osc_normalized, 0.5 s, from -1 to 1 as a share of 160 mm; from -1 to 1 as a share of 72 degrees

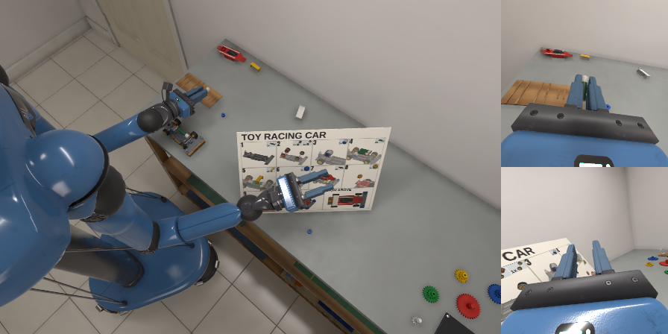R 481 -524 228, 75 -55 35, -57 -82 -6, 31. L 551 26 91, 97 -8 -22, -8 -100 1, 13. Base. Camera 113 -594 1002, 32 29 -90, 64 -76 -2

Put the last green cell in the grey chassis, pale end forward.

[0.000, 0.000, 0.000, 0.000, 0.000, 0.000, 0.34, -0.358, -0.001, 0.210, -0.016, -0.219, -0.169, 1.00, 0.000, 0.000, 0.000]
